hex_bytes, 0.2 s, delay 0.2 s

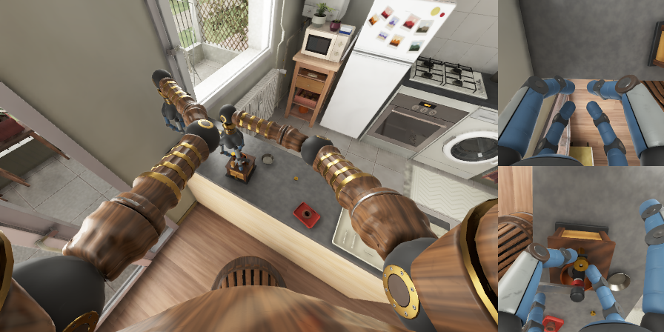R -93 797 628, 0 100 -1, 90 0 43, 24, tips 0 -22 177, 119 0 176, 2 22 178, -115 0 177. L -372 695 727, 0 100 0, 97 0 26, 34, tips 0 27 178, 27 0 178, 0 -27 179, -27 0 179. Base. Camera 1866, 0 83 56, 100 0 0

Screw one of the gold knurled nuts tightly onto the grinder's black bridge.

8048048007F97FB371E21800800800800800800800800800800800800800800800800800800D30800800800800800800800800800800800800800800800
